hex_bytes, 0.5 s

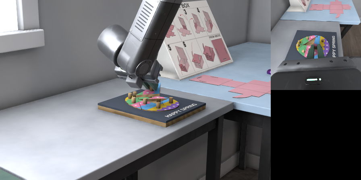R 44 294 1108, 37 61 70, 88 0 -47, 11. Camera 1158, 0 27 96, 100 0 0

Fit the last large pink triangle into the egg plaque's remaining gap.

9187729804D6690AD7FF0
